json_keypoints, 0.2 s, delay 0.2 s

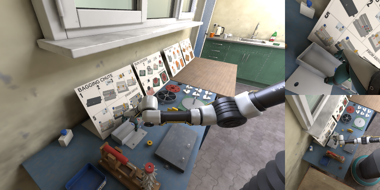R 526 -497 31, 0 0 -100, 74 -67 0, 72, tips 15 4 125, 21 91 126, 4 91 125, -12 91 121, -28 90 109. Base. Camera 535 22 586, -11 -83 -55, -99 11 4
{"arm": {"points": [525.3, -496.7, 151.0, 491.8, -466.1, 30.8, 559.6, -527.9, 31.2], "thumb": [15.4, 4.2, 124.8], "index": [20.7, 90.6, 125.8], "middle": [3.8, 91.2, 125.4], "ring": [-12.3, 91.3, 121.3], "little": [-28.0, 90.2, 108.9]}, "base": [0.0, 0.0, 0.000]}

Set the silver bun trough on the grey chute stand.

{"arm": {"points": [515.0, -494.0, 199.3, 487.2, -468.2, 79.2, 543.8, -520.1, 79.5], "thumb": [16.7, 50.5, 114.9], "index": [20.7, 65.3, 123.9], "middle": [3.8, 78.9, 124.4], "ring": [-11.8, 84.8, 121.4], "little": [-26.2, 88.7, 109.1]}, "base": [0.1, 0.0, 0.000]}
